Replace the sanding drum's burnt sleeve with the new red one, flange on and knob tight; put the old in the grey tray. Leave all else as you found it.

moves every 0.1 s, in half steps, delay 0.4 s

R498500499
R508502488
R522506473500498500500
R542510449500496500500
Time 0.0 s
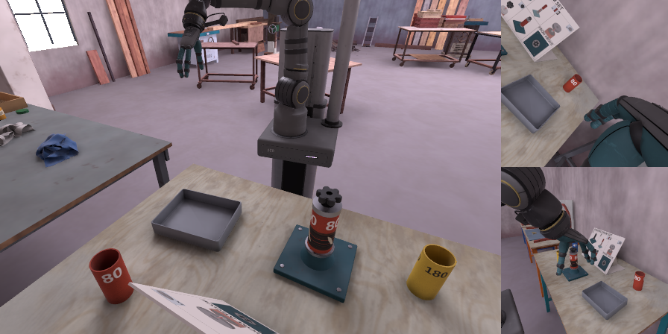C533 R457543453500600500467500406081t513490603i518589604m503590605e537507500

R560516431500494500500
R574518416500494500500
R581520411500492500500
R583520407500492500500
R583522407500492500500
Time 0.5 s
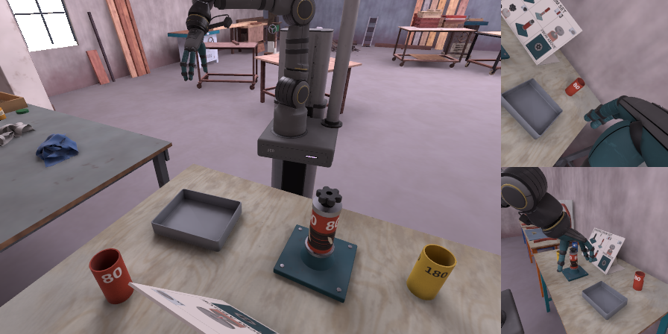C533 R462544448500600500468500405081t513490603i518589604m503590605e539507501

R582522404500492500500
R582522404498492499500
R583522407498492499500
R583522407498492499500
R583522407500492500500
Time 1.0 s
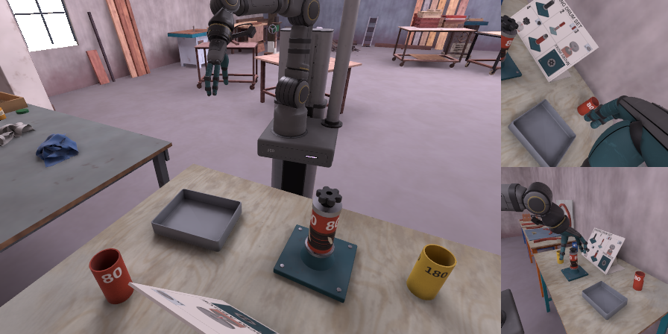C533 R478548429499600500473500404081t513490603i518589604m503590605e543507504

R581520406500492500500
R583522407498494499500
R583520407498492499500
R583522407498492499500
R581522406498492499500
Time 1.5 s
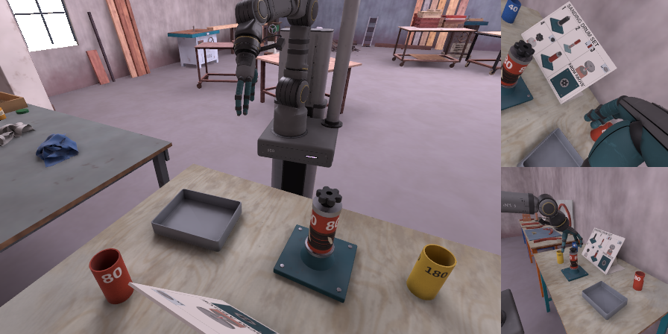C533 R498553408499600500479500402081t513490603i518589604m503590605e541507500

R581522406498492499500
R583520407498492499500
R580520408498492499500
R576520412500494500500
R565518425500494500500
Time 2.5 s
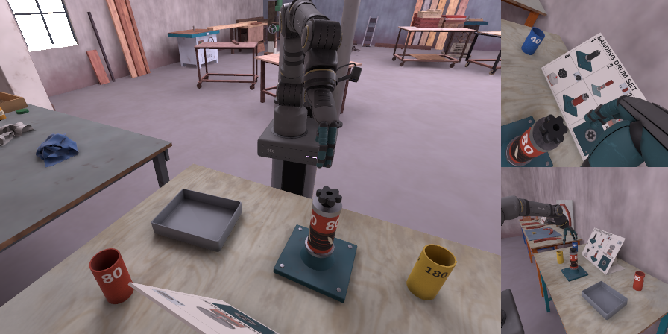C533 R536563365500600501491501400081t513490603i518589604m503590605e532512470

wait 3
R497498501
hold
hold
R496500498500502500500
R497504488500512500500t500506501i500494501m500494500
R495512478500526500500t500511501i500489501m500488500
R497518470498536499500t500508501i500494501m500488500
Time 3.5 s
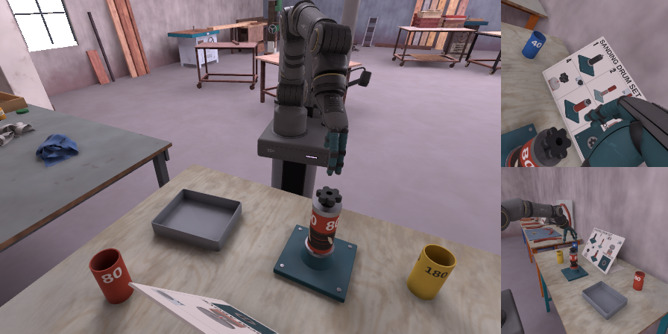C533 R539564362500600500491500400081t513490603i518589604m503590605e532514466

R495522469498540499500t500505500i500496500m500495500
R495524473499540502500t500501500i500499500m500501500
R494528477499540502500t500508501i500494500m500499500
R496530485499534502500t500502500i500499500m500498500
R498528490500526500500t500505500i500498500
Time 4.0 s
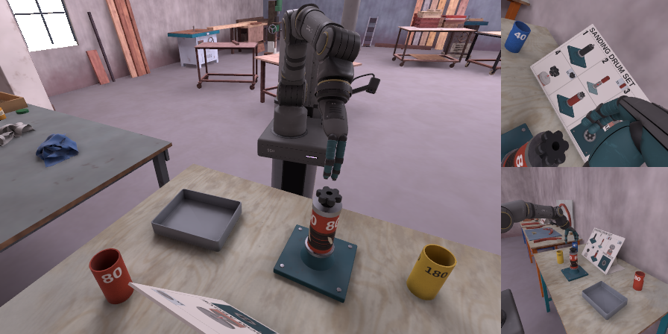C533 R538566358500600500475500403068t513499605i518580606m503578605e534516463

R497520496500514500500t501514499i500492500m500495499
Rt500501500i500499500m500498500
Rt500495499m500501500
Rt499491500i500504500
hold
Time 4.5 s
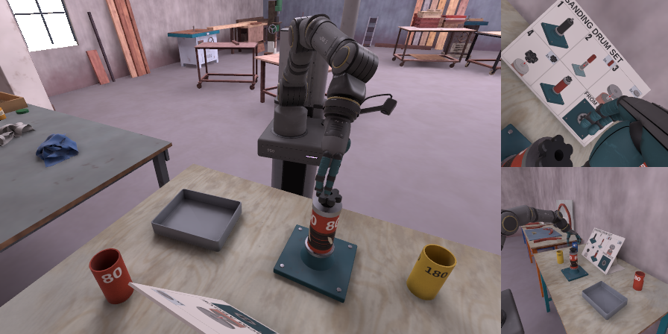C533 R538573354500600500451500413059t513505605i518576606m503577605e538520456

R500500500t500503500i500499500m500497500
R499508502t500504500i500497500m500495500
R499516502500502500500t500504500
R499528502i500497500
R499534502t500504500i500499500
R500532500t501512500i500494500m500496500
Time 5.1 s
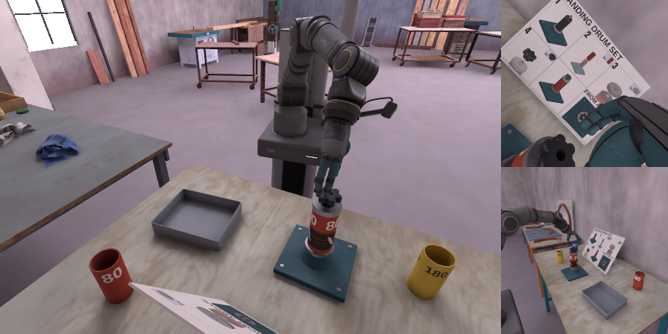C533 R538573353500600500450500413061t512502605i518576606m503576605e538521455

R499526502t500501500i500501500m500499500
Rt500497500i500500499m500501500
R497506501t499494499m500502500
Rt500497500m500501500
hold
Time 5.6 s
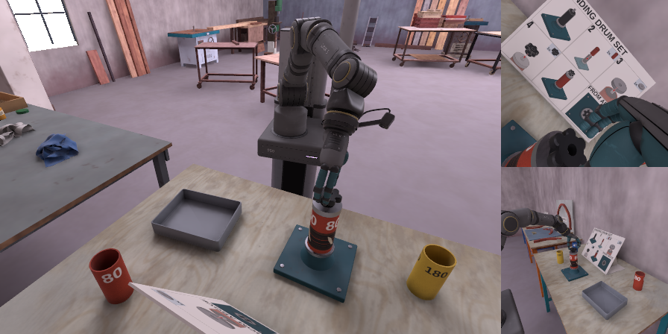C533 R538579354500600500449500414048t513511605i518571606m504571605e539521455

hold
Rt500505500i500494500m500495500
Rt500504500
Rt500504500m500495500
Rt500504500i500496501m500495500
Rt500504500i500496501m500495500
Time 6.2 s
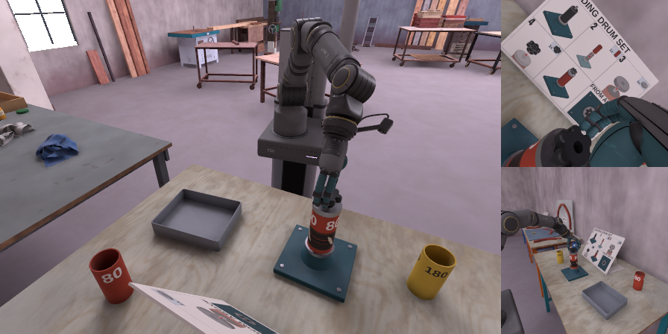C533 R538581354500600500449500414051t513508605i518571605m504571605e539521455

Rt500504500i500495500m500501500
Rt500499500i500494500m500501500
Rt500505499i500496499m500497499
Rt501515497i500491498m500493499
hold
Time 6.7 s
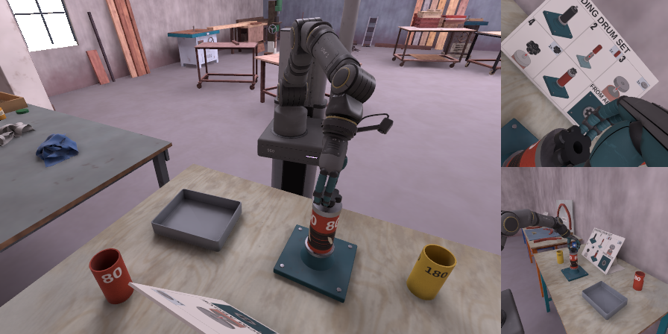C533 R538581354500600500449500414040t513512605i518564606m504565605e539521455

R500498500500478500500t500516497i500490498m500494499
R500500500501442498500t500518496i500489497m500493498
R500500500501408498500t500516497
R500500500501394498500
R498498499498410499500t501518496i500488497e419516496
R498498499498446499500t502520495i500486497m500491498
Rt502523494i500485496
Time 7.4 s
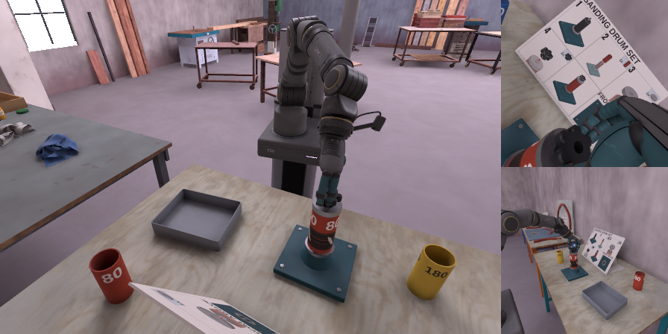C533 R538581354500600501468501405035t513515604i518561605m503565605e537521456

hold
R499498502
Rt501520495i499487497
Rt500510498i499493499m500496499
R499496502t500499500i501500500m500499500
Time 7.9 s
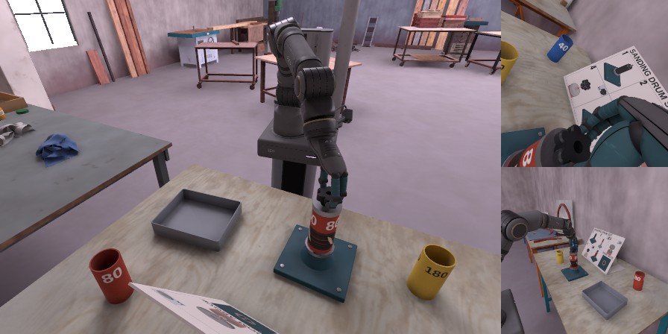C533 R538581353499600500517500401035t513515604i518560605m503565605e523522456

Ri501501500m500501500
R500496500t500499500i500501500m500501500
R502498496t500498500i500501500m500502500
R501498494t500498500i500502500m500502500
R491498487500502500500t500493500i500509500m500506500
R476498477500508500500t500494500i500508500m500504500
R468500465500512500500t500495500
R470498452500514500500t498498500
R487500449500512500500t498501500
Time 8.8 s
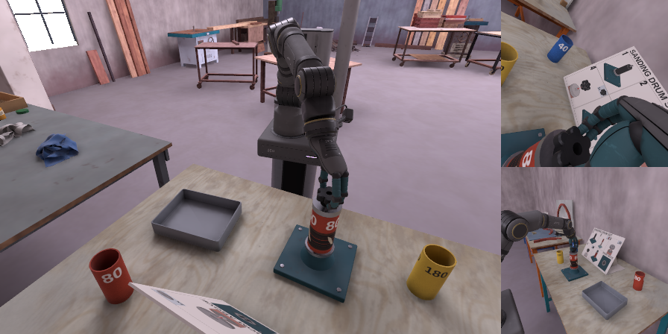C533 R538581353500600500517500401041t513512604i518563605m503567605e523523455

R507500450500512500500t498505500
R524500460498512499500t499507500
R537498474498514499500t502508500
R544498492498514499500t504507501
R546498511500514500500t505505501
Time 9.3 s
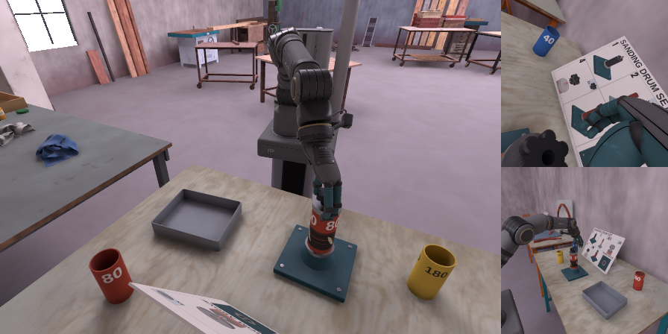C533 R533581345500600501509501400059t512500604i518571605m503571605e524529448

R537500529500514500500t506502501
R524500543500514500500
R503498548500514500500t504497500
R484498550500514500500t502495500
R466498541500514500500t500493500
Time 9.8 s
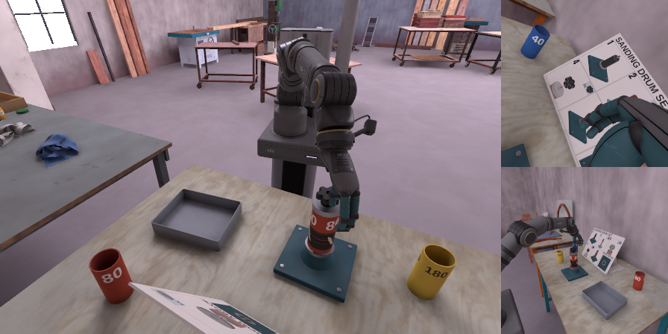C533 R540581340500600500499500400048t510511604i518571605m503571605e530533444

R450500529500514500500t496492500
R444500510502514501500t494494500
R443500490502512501500t493497499
R451498474500512500500t492501499
R464498460499512502500t492504500
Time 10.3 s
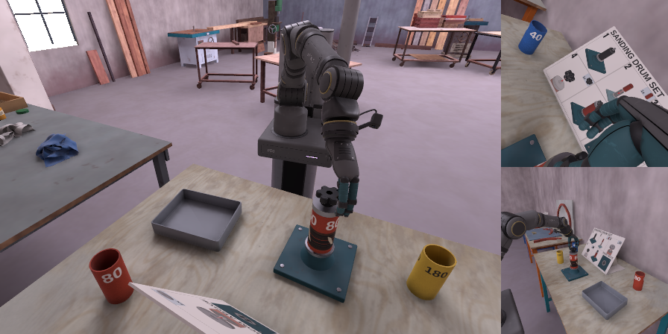C533 R543581348501600500489500401046t519512605i518571605m503571605e532523453

R484498455499514502500t495506500
R505500453500514500500t498506500
R521500461500514500500t500507500
R535498475498512499500t503507500
R542498492499512502500t504506501
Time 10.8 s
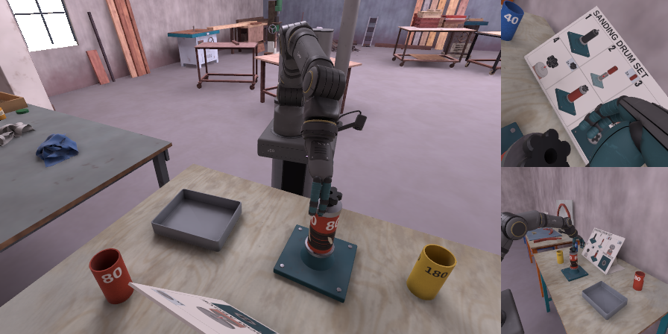C533 R531580347500600500477500403057t512502604i518571605m503571605e530525451

R543498512498514499500t506504501
R537500529500514500500t506500501
R524500543500514500500t506497501
R505500549500514500500t504494500
R485500553500514500500t501492500
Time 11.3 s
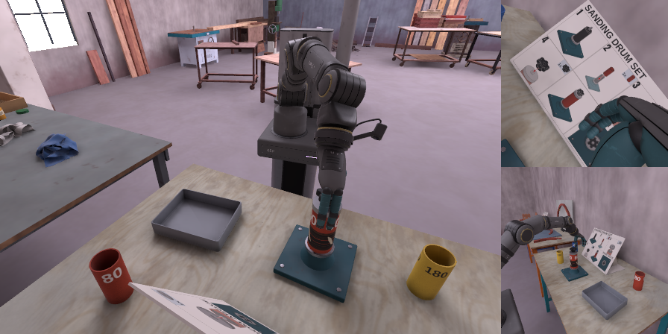C533 R534580340500600500468500405050t507509604i518571605m503571605e535533444

R465498545500514500500t498491500
R451498532502512501500t494492500
R445498513502512501500t493495500
R443500494502514501500t492500500
R451500478500514500500t492504500
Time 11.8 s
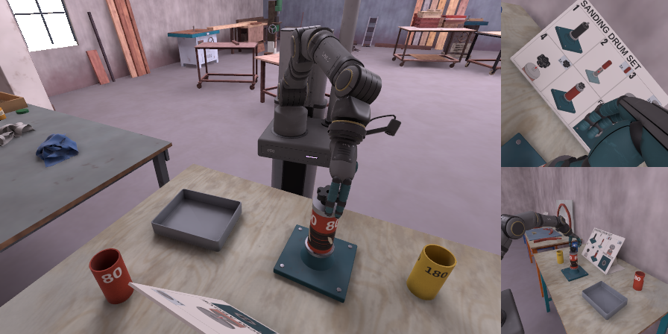C533 R540580348500600499457500410047t519512604i518571605m503571605e539525450

R464500465500514500500t494507500
R483500456500512500500t498509500
R502500454500512500500t501509500
R520500463500512500500t503509500
R534498476500514500500t504507501
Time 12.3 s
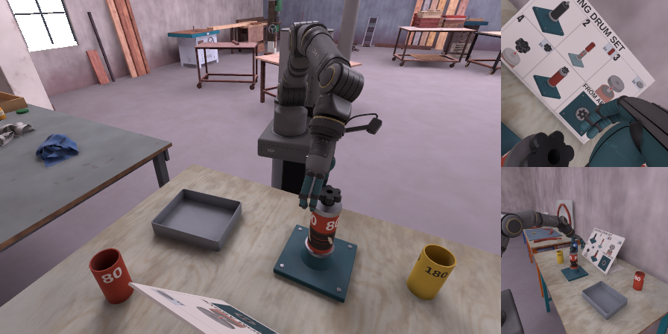C533 R531580351500600500449500414060t513499604i518571605m503571605e537524452

R541498493500514500500t505505501
R544500510498514499500t506502501
R535500519497512501500t506498500
R521500517t505495500
Rt503493500
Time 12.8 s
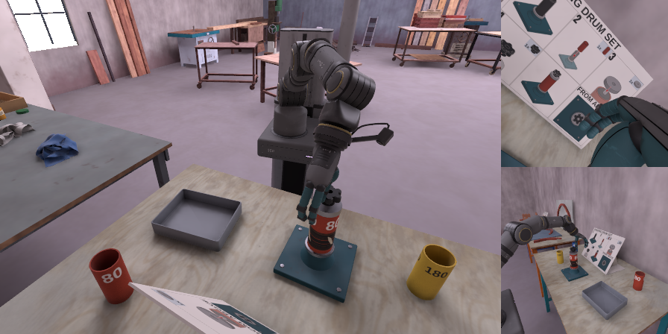C533 R531580342500600501440501420049t508510604i518571605m503571605e539535442

Rt501493500
Rt499493500
Rt498493500
R499498511501502498500t497494500
R501498530501506498500t496495500
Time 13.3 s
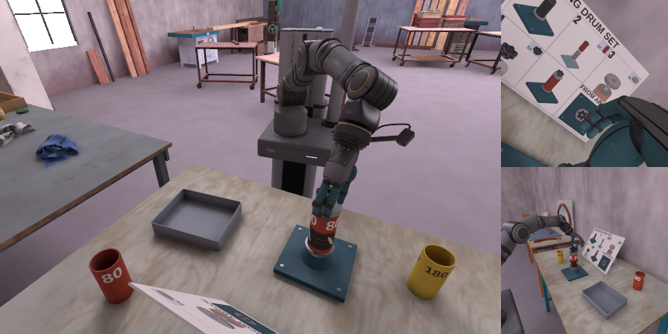C533 R538580343500600499434499425046t516512604i518571605m503571605e543534443

R496498545500510500500t495495500
R484498552500512500500
R470498543500514500500t494498500
R456498532502514501500
R449496513502512501500t494502499
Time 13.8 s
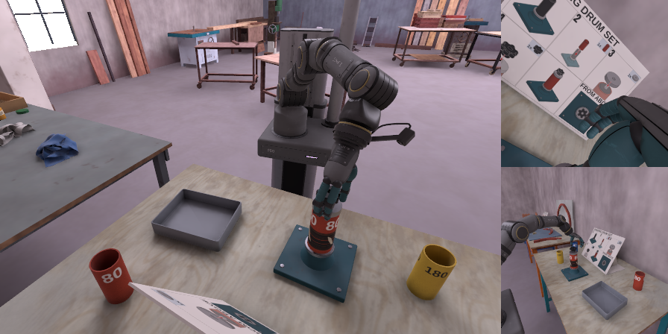C533 R538580345500600500433500426052t516507605i518571605m503571605e543532445

R447498494502512501500t495504499
R455498478500512500500t496505500
R468498465500514500500t498506500
R485498457500514500500t500507500
R504500455500514500500t503507500
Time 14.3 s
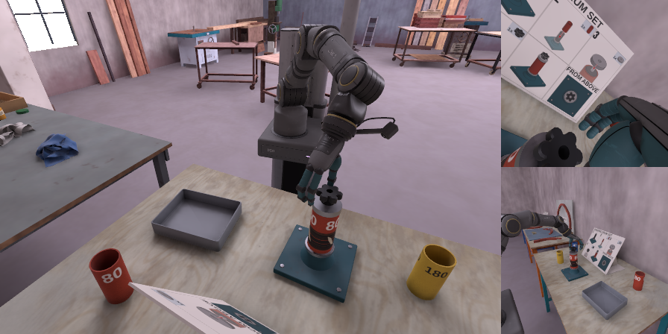C533 R532580354500600500425500433057t512501604i518571605m503571605e542525451

R522500464500512500500t505506501
R536500477498512499500t505505501
R543500494498512499500t506502501
R546500511500514500500t506499500
R540500528500514500500t505496500
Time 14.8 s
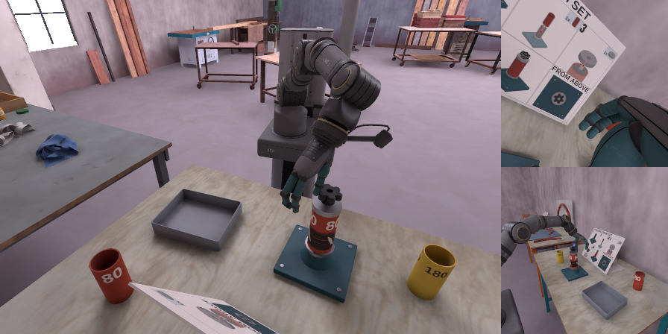C533 R526579346500600501419500442053t507506604i518571605m503571605e541535442

R528500543500514500500t502493500
R509498551500514500500t499491500
R489498555500514500500t495491500
R488500543500510500500t493494500
R506500523t492498500
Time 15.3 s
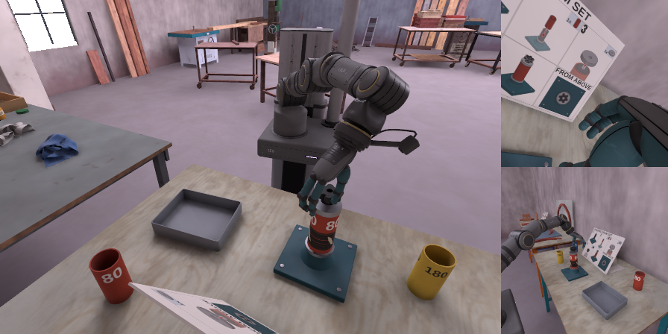C533 R535579345500600500413500450044t516515604i518571605m503571605e546543438

R517500506t492501500
R516500499t494502500
Rt499503500
Rt502503500
hold
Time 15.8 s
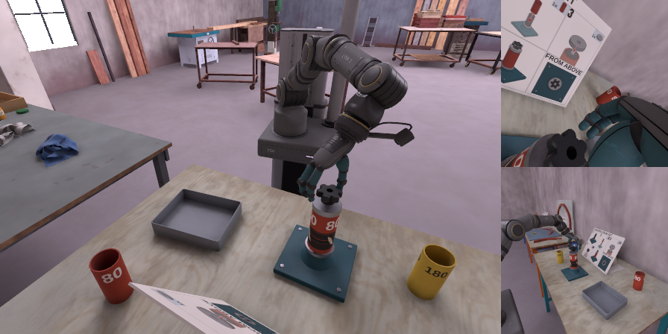C533 R535579354500600499409500458055t517503604i518571605m503571605e547531446

hold
Rt501505500i500495500m500495500
Rt500505500
Rt500505500i500495500m500495500
Rt500505500i500495500m500495500
Rt500504500i500495500m500495500
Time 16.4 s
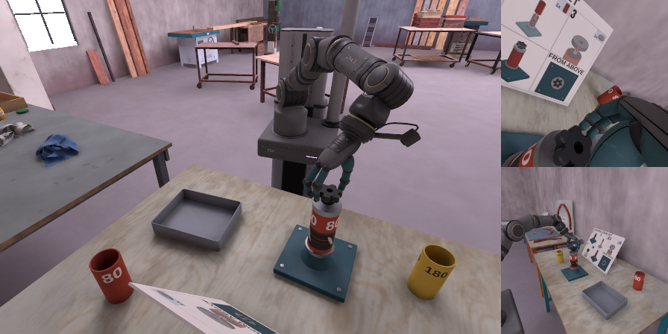C533 R538580354500600500409500458052t512507604i518571605m503571605e548532445

Rt500499500i500495500m501500500
Rt500505499i500497499m501498499
Rt501515498i499492499m500495499
Rt501522495i499488497m500492498
Rt501521495i500487497m500492498
R498498499500480500500t501521495i500487497m500491498e485482513
R498498499500442500500t501522495i500487497
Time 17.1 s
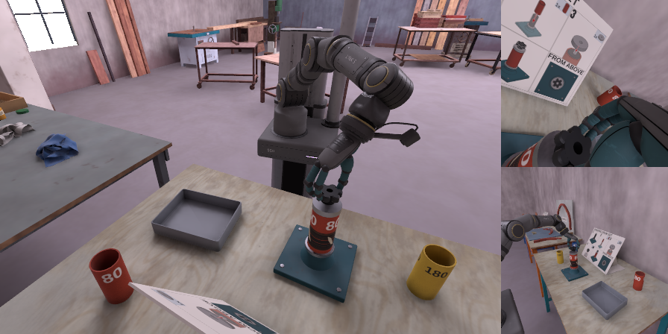C533 R538580354500600500409500458040t513512604i518563606m503566606e548532445

R498498499500410500500t501515497i500491498m500493498
R498498499500394500500i500492498
R498498499500390500500t501516497i500491498
R498498499501388498500t501518496i500489498m500492498
R498498499501390498500t501521495i500487497
R499498497499390497500t501522495m501491498
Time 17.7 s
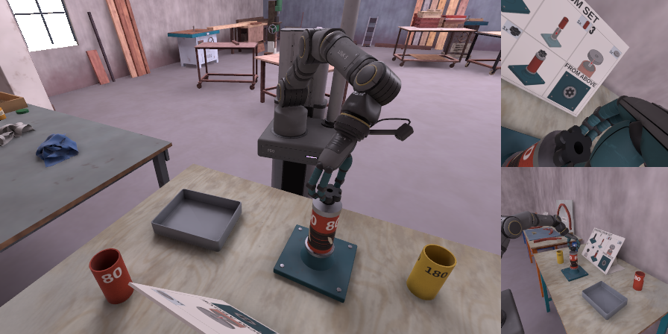C533 R538580354500600500425500434035t513515604i517562605m503565605e544526451

R498496499498410499500t502524494i500484497m501488498
R496494498497446496500
R498492499499480497500
Rt502521495i500488497m500489497
Rt501517496i500491497m500491497
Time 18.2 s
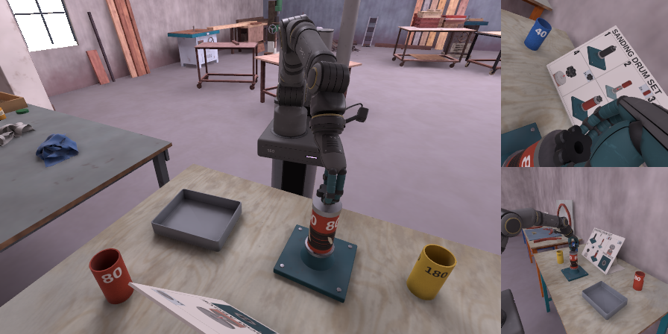C533 R538580353499600501502501400035t512516604i517562605m503565605e529521456

R497500501
Ri500491498
Rt502518496
R497490501
R499476502
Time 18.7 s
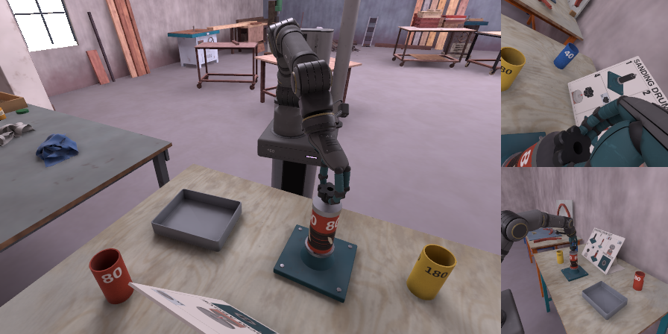C533 R538579353500600500525500403035t512515604i518561605m504564606e523523456

R506460496500504500500
R520452490500506500500
R542468478500510500500
R563500466500512500500
R577540460500514500500
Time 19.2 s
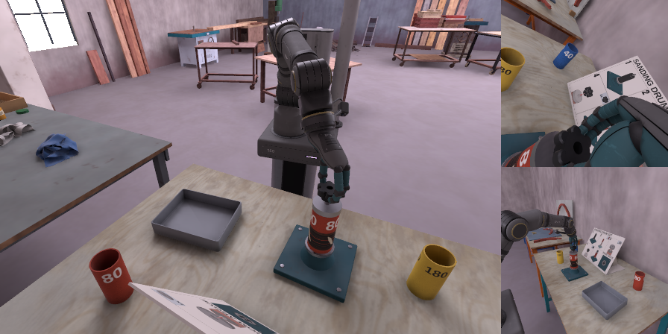C533 R538577353500600500525500403035t513515604i518561605m504564605e523523456

R583572458500516500500
R577592462500516500500t502521496i500489498m499491498
R569604464497518501500t502523494i500488497m499490497
R557612470497518501500t502525493i499486496m500489497
R550620475498518499500
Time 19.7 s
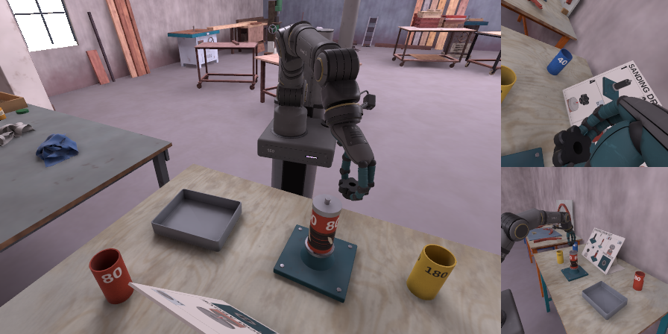C533 R548574348500600500517500402035t513515604i518561605m504564605e530526451

R541622480500516500500
R530626484500516500500
R520618490498516499500
R510602494498514499500
R503576499
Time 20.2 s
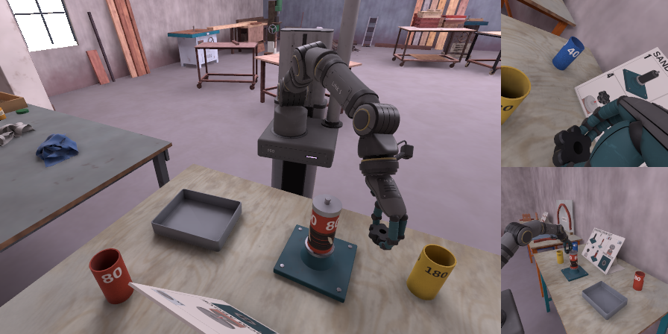C533 R564598340500600500504500400034t513515604i517560605m503564605e541537441

R500550500
R499528502t501518496i501491498m500492498
Rt501517496
hold
R497500501
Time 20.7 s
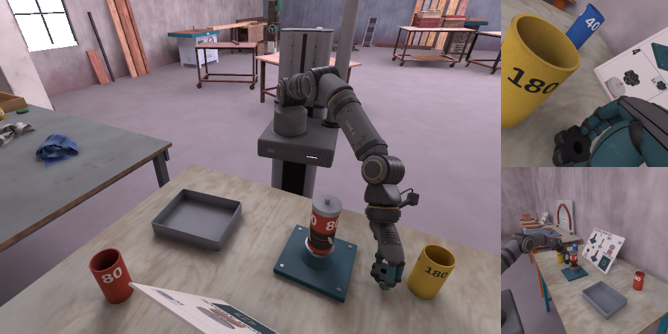C533 R569623337500600501493501400034t513515604i517560605m503564605e549550435

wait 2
R497498501500502500500t500509499i500495499m500496499
Rt500500501i500499500m500499500
Rt500499500i500501500m500501500
Rt500499500i500502500m500502500
Rt500499499i500503500m500503500
